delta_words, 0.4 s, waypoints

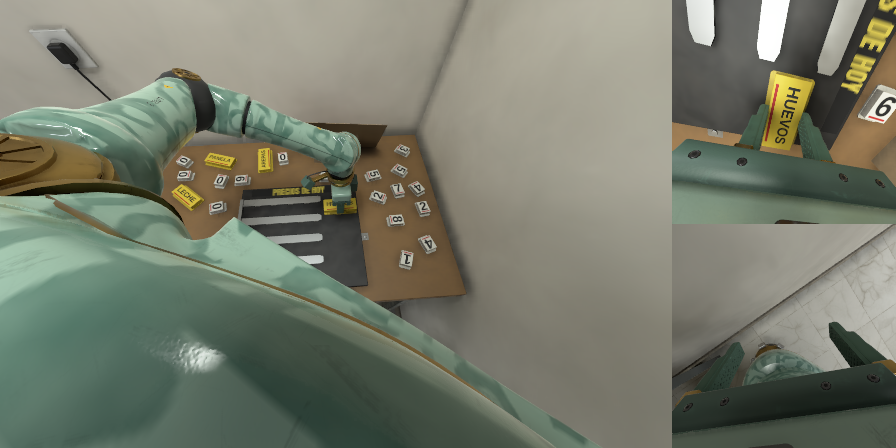R 270 851 -221, 32 92 -24, -31 -13 -94, 110. L 11 574 363, 0 100 0, -7 0 100, 39. Base. Head 32 63. Camera 1413, 0 89 45, 100 0 0

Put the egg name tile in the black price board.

R right 0 L left 57 down 6 near 3 tipaway 0 close 10 B500500500
